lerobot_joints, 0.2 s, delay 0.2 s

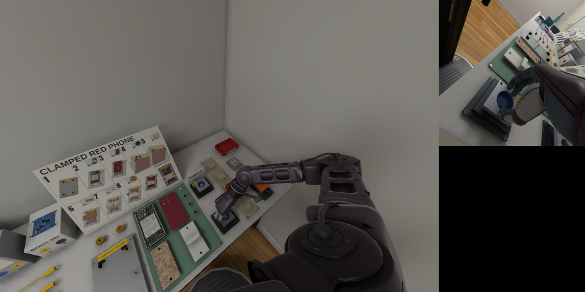R joints 41 66 -78 112 97 -47 -71, 312 -170 42, 0 2 -100, -16 99 2, 33, tips 13 15 104, 20 64 105, 5 59 104, -8 34 51, -18 34 45. Torso joints 752. Base. Head -28 44. Camera 118 -40 657, 63 -34 -70, -47 -88 0
{"j1.pos": 41.2, "j2.pos": 65.8, "j3.pos": -78.4, "j4.pos": 111.9, "j5.pos": 97.1, "j6.pos": -47.0, "j7.pos": -70.7, "grip.pos": 41, "thumb_x.pos": 12.7, "thumb_y.pos": 15.4, "thumb_z.pos": 103.6, "index_x.pos": 20.1, "index_y.pos": 64.0, "index_z.pos": 104.6, "middle_x.pos": 5.3, "middle_y.pos": 58.7, "middle_z.pos": 104.2, "ring_x.pos": -8.1, "ring_y.pos": 33.6, "ring_z.pos": 50.6, "little_x.pos": -17.8, "little_y.pos": 33.6, "little_z.pos": 45.4, "t1.pos": 752.0, "forward.pos": 0.0, "left.pos": 0.0, "turn_left.pos": 0.0, "pan.pos": -28.2, "tilt.pos": 44.3}

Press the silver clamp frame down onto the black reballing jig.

{"j1.pos": 41.4, "j2.pos": 66.3, "j3.pos": -78.6, "j4.pos": 113.4, "j5.pos": 95.3, "j6.pos": -47.3, "j7.pos": -68.4, "grip.pos": 36, "thumb_x.pos": 12.7, "thumb_y.pos": 19.2, "thumb_z.pos": 104.6, "index_x.pos": 20.0, "index_y.pos": 61.2, "index_z.pos": 104.7, "middle_x.pos": 5.3, "middle_y.pos": 61.0, "middle_z.pos": 105.0, "ring_x.pos": -8.1, "ring_y.pos": 34.8, "ring_z.pos": 50.9, "little_x.pos": -17.8, "little_y.pos": 33.7, "little_z.pos": 46.1, "t1.pos": 751.0, "forward.pos": -0.1, "left.pos": 0.1, "turn_left.pos": 0.0, "pan.pos": -28.2, "tilt.pos": 44.3}
